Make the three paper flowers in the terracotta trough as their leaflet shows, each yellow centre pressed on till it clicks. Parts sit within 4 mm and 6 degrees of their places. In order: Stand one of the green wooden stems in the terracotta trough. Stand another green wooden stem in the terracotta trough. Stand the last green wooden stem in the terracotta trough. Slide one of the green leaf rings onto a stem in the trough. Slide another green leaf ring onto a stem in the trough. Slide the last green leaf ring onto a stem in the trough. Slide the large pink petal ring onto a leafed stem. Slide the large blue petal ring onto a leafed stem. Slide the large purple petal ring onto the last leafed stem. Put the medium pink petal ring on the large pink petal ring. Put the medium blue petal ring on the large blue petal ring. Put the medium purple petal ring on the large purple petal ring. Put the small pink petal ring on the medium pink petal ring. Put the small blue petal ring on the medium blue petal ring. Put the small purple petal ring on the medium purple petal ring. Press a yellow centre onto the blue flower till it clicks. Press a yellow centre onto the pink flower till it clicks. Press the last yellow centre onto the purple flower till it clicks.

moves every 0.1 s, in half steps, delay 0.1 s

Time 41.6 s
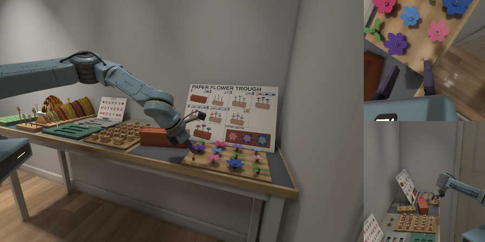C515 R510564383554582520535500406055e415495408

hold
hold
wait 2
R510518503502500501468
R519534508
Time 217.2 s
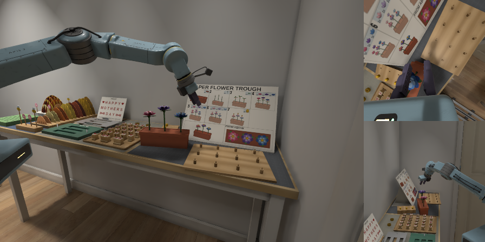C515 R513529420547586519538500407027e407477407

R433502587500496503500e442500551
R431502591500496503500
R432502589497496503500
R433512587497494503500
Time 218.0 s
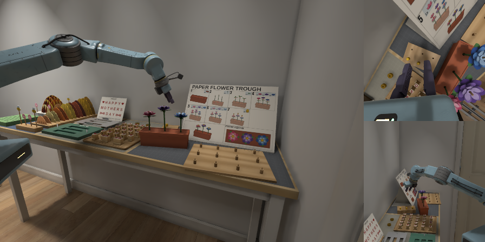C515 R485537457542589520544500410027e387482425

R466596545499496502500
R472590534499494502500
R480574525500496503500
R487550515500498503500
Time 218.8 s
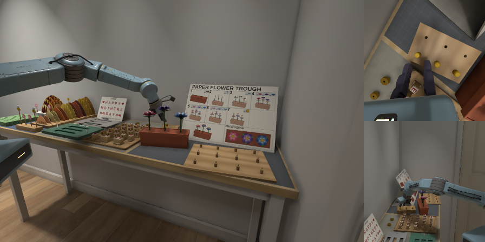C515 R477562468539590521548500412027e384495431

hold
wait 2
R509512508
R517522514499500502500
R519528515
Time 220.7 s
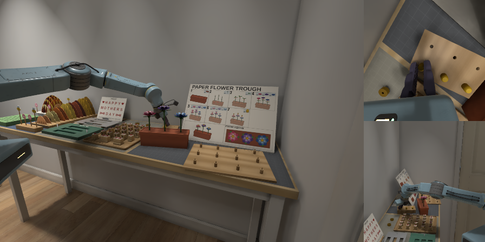C515 R481568473538590521548500412013e390503429

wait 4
R500502500
hold
hold
R500490500
R501476498
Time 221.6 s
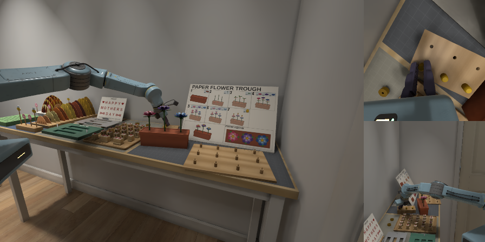C515 R481568472538590521548500412013e390503429

R506462484500502500500
R510454466500504500500
R515442450500508500500
R519436436500510500500
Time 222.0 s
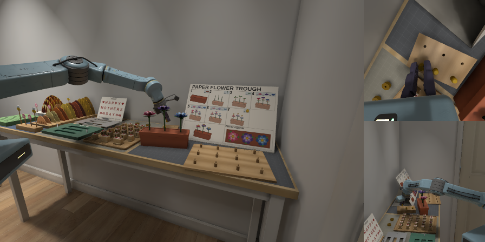C515 R483558466539590520545500411013e389494428

R522434430500510500500
R521432427500510500500
R521430427500510500500
R523432425497510500500
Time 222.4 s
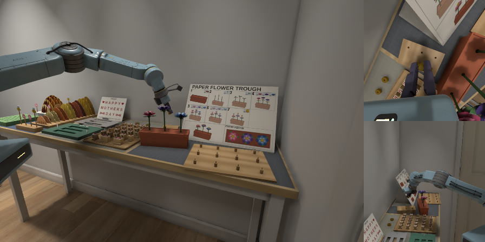C515 R488543450540590517538501408013e389482424

R523434425497508500500e505460478
R521438427500508500500
R523454418500512500500
R524478414500512500500
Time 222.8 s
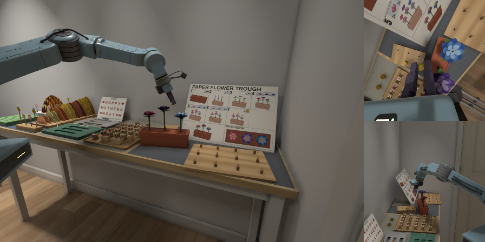C515 R492530433541590514531500405013e391473418

R521504427500510500500
R516524446500508500500
R509526471500506500500
R505516488
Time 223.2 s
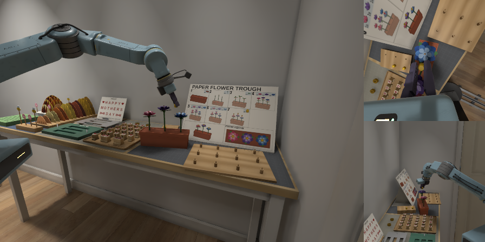C515 R495533421542590511525500403013e394473416

R501506496
hold
hold
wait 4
R515506504
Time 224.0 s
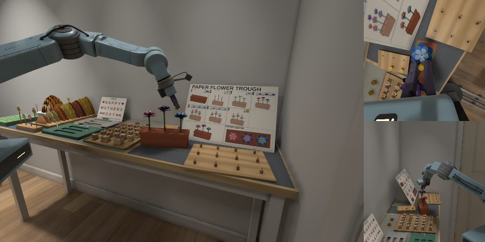C515 R496534421542590511525500403013e395473416

R528510507
R526510506
R515504504
R505506504
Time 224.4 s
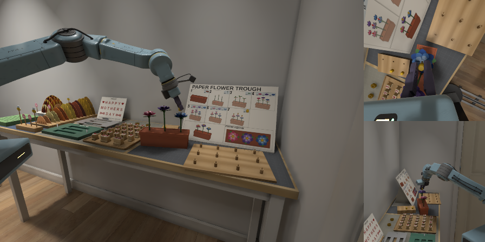C515 R500535422542590511525500403013e399477414

R502512501
R500512500
R500512500
R498512499
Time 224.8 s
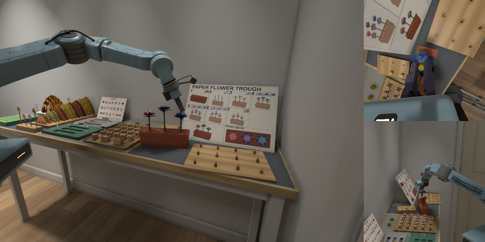C515 R501537422542590511525500403013e400478415

R500510497
R501508498
R501510498
R500512500
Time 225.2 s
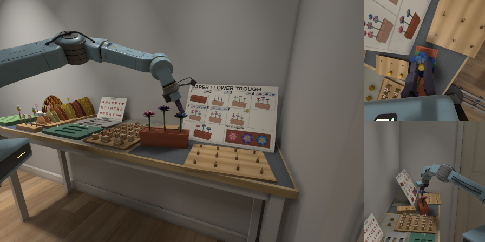C515 R501539422542590511525500403013e400478415

R500516500
R502518501
R502520501
R500520500
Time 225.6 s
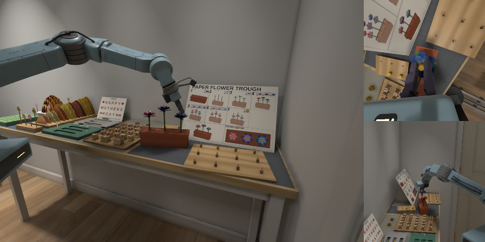C515 R501539422543590512525501403013e400478415

hold
hold
hold
R502516501
R502510501
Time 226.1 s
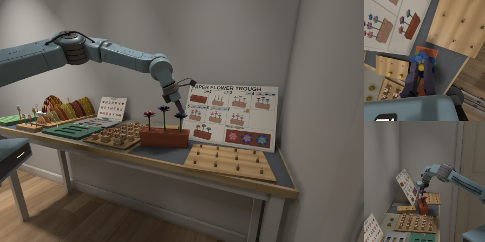C515 R500539422543590512525501403013e400478415

R500506500
R500500500
hold
hold
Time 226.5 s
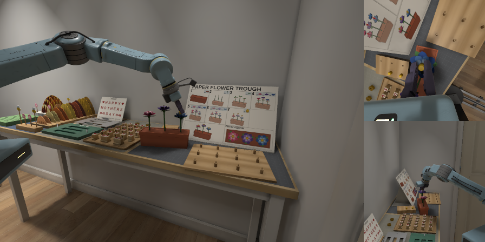C515 R500539422542590511525501403013e400478415

hold
R500500500500500500510
R500500500500500500505
hold
hold
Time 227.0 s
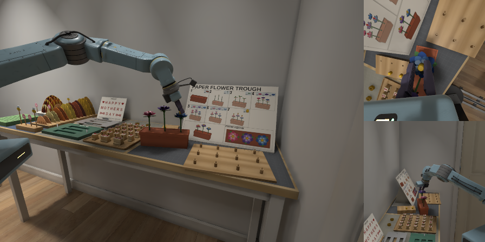C515 R500539422542590511525501403018e400478415

R501494498
R503484497
R496470505500498497500
R485460519500494497500
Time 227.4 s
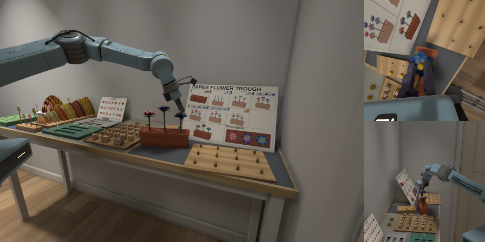C515 R501536422543590512526500403018e399476414

R467462543500492497500
R451472569501492496500
R440498583501490496500e440500539
R442532579501490496500
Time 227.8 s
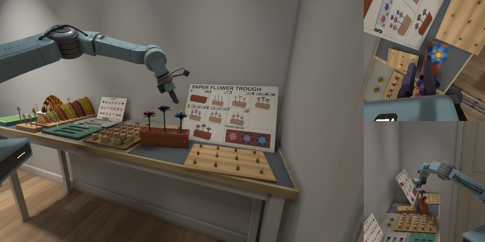C515 R491530435544588515532500405018e389473420

R450562570501490496500
R456580560501490496500
R464588550503492497500
R466592547503492497500
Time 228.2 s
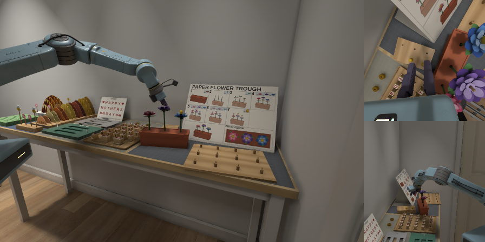C515 R481546448546587519539500408018e381480427

R469584541501492496500
R475566531501492496500
R482546522
R493524512
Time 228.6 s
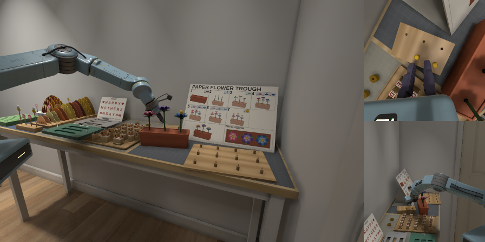C515 R476561456547585522543499410018e378487431

R496510505
R499502502
hold
hold
hold
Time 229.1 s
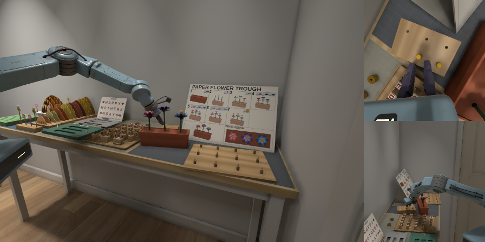C515 R476562456547585522544499410018e378488432

hold
R500500500500500500508
hold
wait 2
R507508504500498500500
